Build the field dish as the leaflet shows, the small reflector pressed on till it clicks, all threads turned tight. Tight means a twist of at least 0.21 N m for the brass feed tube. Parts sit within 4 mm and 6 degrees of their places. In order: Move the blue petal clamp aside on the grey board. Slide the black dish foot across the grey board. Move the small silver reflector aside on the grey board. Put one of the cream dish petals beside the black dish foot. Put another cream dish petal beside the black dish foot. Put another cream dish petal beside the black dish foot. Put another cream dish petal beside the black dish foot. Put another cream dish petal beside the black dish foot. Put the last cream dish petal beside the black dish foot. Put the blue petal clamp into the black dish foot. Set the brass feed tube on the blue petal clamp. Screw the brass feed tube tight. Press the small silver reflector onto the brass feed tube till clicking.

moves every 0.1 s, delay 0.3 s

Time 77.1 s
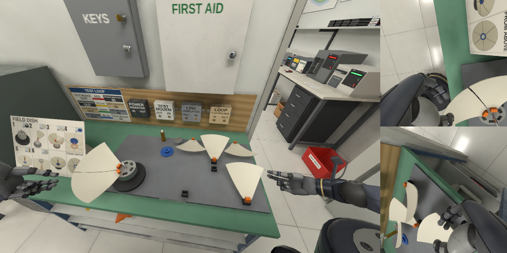C537 R591626328407506536522588542026t515526625i523568626m506567626r490540566l479539560e637548241 L382606310581550530545414524026t515474625i523432626m507433625r490460566l479461560e367570222

hold
R500509499
R500517498
R499517500
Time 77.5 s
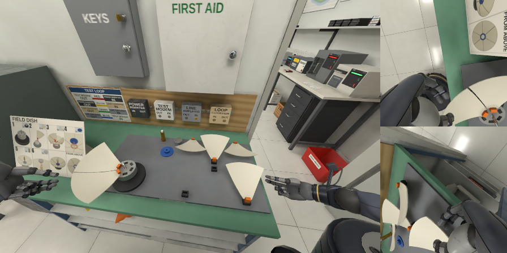C537 R591631327407506536522588542026t515526625i523568626m506567626r490540566l479539560e638552242 L382606310581550530544414524026t515474625i523432626m507433625r490460566l479461560e367570222

R497513503
R491506510
R486499516
R483495518
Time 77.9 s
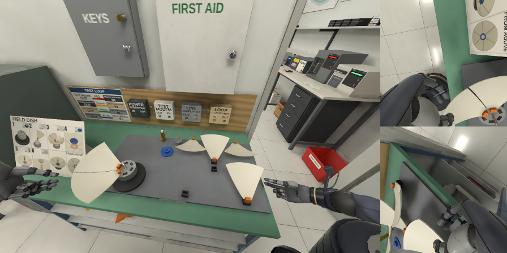C537 R591637327407506536522588542026t515526625i523568626m506567626r490540566l479539560e638555244 L382606310581550530545414524026t515474625i523432626m507433625r490460566l479461560e367570222

R483495517t500501500i500498500m500499500
R488497513t500506499i500496499m500496499r500500499l500500499
R493498509t500503500i500497500m500498500l500499500
Rt500506499i500496499m500496499l500500499
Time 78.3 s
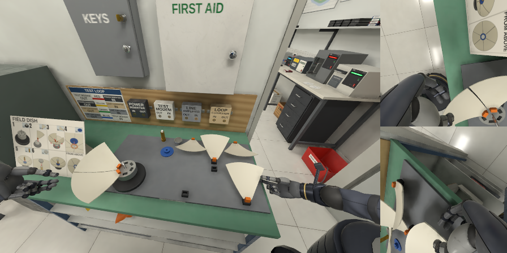C537 R585637333407506536522588542026t515526625i523568626m506567626r490540566l479539560e638557249 L382606310581550530545414524026t515474625i523432626m507433625r490460566l479461560e367570222

R499499501t500499500i501500500m501500500l500500501
R500500500i500501500m500501500r500500501
Rt500502500i500496500m500496500
hold
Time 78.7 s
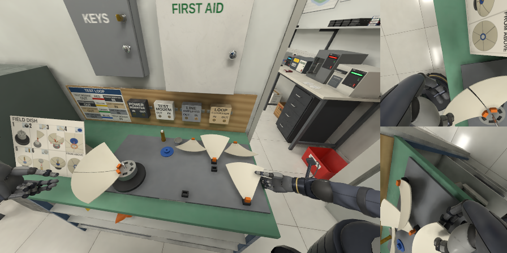C537 R582636337407506536522588542019t515530624i523564625m506564625r490540566l479539559e638557253 L382606310581550530545414524026t515474625i523432626m507433625r490460566l479461560e367570222

Rt500504500i500495500m500495500l500500499
Rt500503500i500496500m500495500
Rt500503500i500496500m500495500
Rt500503500i500495500m500495500
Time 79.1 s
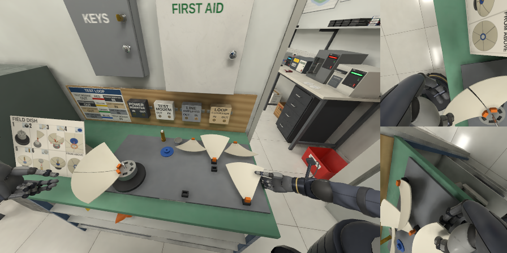C537 R582636337407506536522588542014t515532624i524560625m506561625r490540566l479539560e638557253 L382606310581550530544414524026t515474625i523432626m507433625r490460566l479461560e367570222

Rt500503500i500495500m500495500
Rt500503500i500495500m500495500
Rt500503501
Rt500502499m500498499r500500499
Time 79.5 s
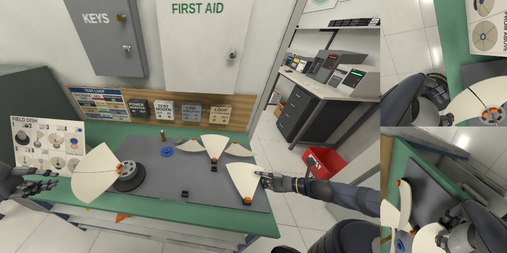C537 R582636337407506536522588542004t515536624i524555625m506555625r490540566l478539559e638557253 L382606310581550530544414524026t515474625i523432626m507433625r490460566l479461560e367570222

Rt501510496i498496498m499496497r500500498l500500499
Rt502517493i498492496m499492495r500500497l501500497
Rt502519492i498492496m499491495r500500497
Rt502518493i498491496r500500497l501501497
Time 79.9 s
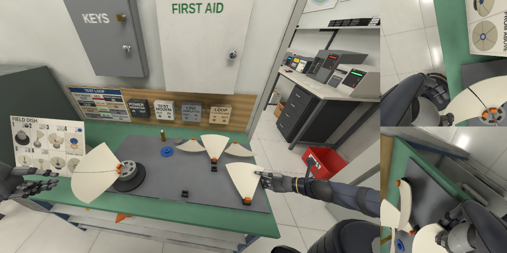C537 R582636337407506536522588542000t515537625i524552626m506552626r490540566l478539559e638557253 L382606310581550530545414524026t515474625i523432626m507433625r490460566l479461560e367570222

Rr500500497
Rr500500497l500500498
Rr500500497l500500498
R500499500499500501500
R501498501498500503500r500501497l500501498
R502496501497500505500
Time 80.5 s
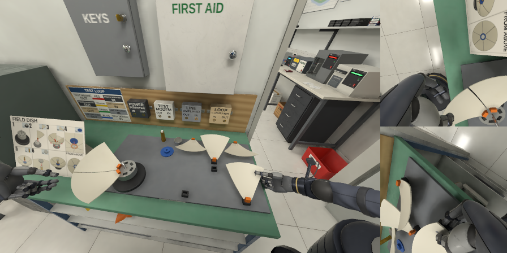C537 R582636337407506536522588542000t515539624i524551625m506552625r490540561l479540555e638557253 L382606310581550530544414524026t515474625i523432626m507433625r490460566l479461560e367570222

R502493501496500505500
R501490501497500504500r499501499l500501499
R500486500498500503500
R500479500
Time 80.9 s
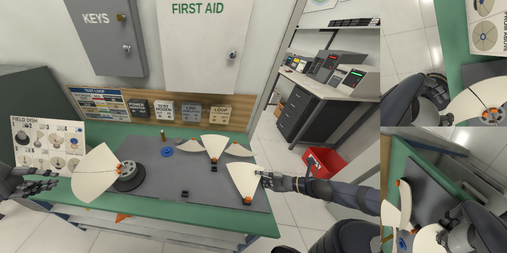C537 R582635337407504536519590539000t515539624i524551625m506552625r490540558l479541552e638557254 L382606310581550530544414524026t515474625i523432626m507433625r490460566l479461560e367570222

R500472500499500501500r500501499
R499475500
R499487500
hold
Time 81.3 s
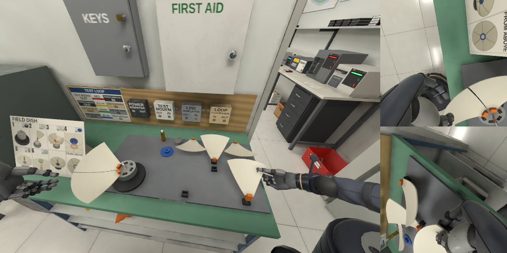C537 R582629337407501536515592536000t515539624i524551625m506552625r490541557l478542552e638553252 L382606310581550530545414524026t515474625i523432626m507433625r490460566l479461560e367570222

R501500500
hold
hold
R496481501502495500500
